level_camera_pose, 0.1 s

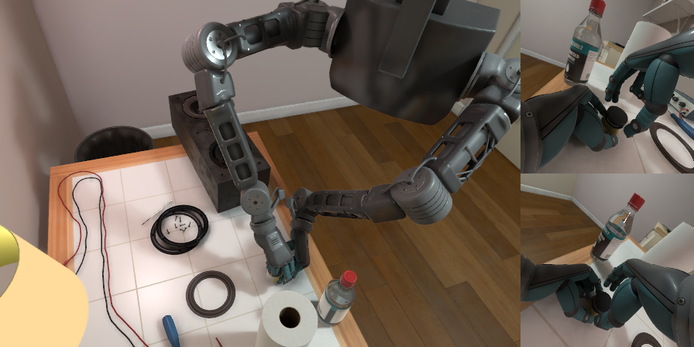R 113 880 476, 0 100 1, 57 1 -82, 56, tips 15 11 125, 24 82 125, 6 82 125, -10 40 66. L 117 924 479, -70 54 -46, -54 1 84, 21, tips 15 -22 124, 16 -71 125, 6 -45 63, -11 -43 56. Base. Camera 937, 6 73 68, 100 -8 0
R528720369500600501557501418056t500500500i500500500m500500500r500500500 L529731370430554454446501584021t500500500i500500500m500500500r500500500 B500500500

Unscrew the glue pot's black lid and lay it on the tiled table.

R529718369500600501541501409055i500499500 L529732370430554454445500584006t501464487i504537485
